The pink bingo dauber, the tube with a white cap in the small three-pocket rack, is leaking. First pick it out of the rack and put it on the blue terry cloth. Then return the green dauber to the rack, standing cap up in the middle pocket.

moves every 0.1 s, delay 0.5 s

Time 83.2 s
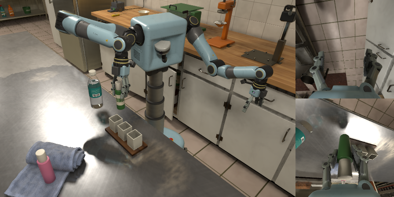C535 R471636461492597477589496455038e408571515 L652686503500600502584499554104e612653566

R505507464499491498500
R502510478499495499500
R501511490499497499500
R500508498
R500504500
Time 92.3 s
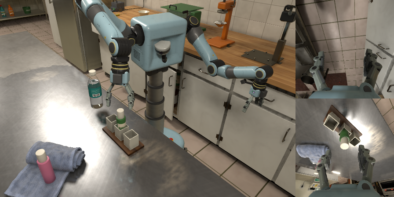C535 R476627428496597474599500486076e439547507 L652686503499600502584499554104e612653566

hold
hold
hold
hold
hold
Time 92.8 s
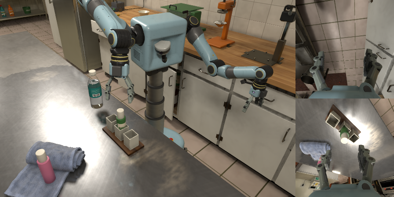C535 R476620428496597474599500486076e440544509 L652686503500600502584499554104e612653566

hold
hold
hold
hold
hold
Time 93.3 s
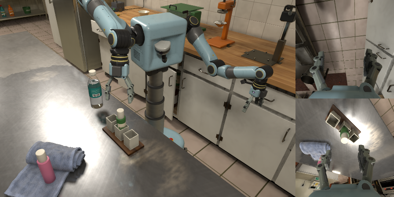C535 R476621428496597474599500486076e440544509 L652686503500600502584499554104e612653566

hold
hold
hold
hold
hold
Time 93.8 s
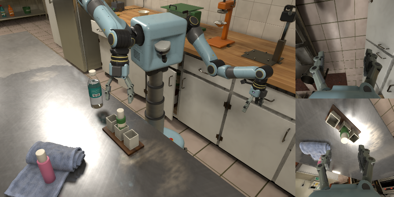C535 R476621428496597474599500486076e440544509 L652686503500600502584499554104e612653566

done
